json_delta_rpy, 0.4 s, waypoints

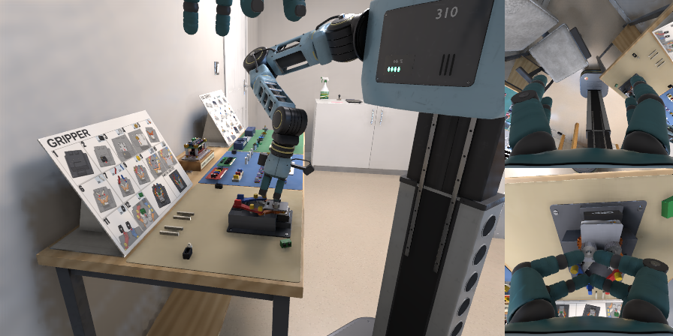R 300 -244 60, 15 -14 -98, 66 75 0, 9, tips 19 -13 109, 19 13 109, -19 7 109, -19 -7 109. L 563 87 448, 0 0 -100, 0 -100 0, 112, tips 19 66 131, 19 -66 131, -19 -66 131, -19 66 131. Base. Camera 695 350 401, -47 -82 -33, -87 50 0

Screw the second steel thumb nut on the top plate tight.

{"right": {"position": {"x": -8.7, "y": -6.1, "z": -0.6}, "rotation": {"roll": 0.0, "pitch": -0.3, "yaw": -28.8}, "grip": 0.00, "thumb": {"thumb_x": 0.0, "thumb_y": 16.0, "thumb_z": -14.0}, "index": {"index_x": 0.0, "index_y": -23.1, "index_z": -22.0}, "middle": {"middle_x": 0.0, "middle_y": -18.6, "middle_z": -20.3}, "ring": {"ring_x": 0.0, "ring_y": 18.6, "ring_z": -20.3}}, "left": {"position": {"x": 0.0, "y": -0.1, "z": 0.1}, "rotation": {"roll": 0.0, "pitch": -0.1, "yaw": 0.0}}, "base": {"forward": 0.1, "left": 0.0, "turn_left": 0.0}}
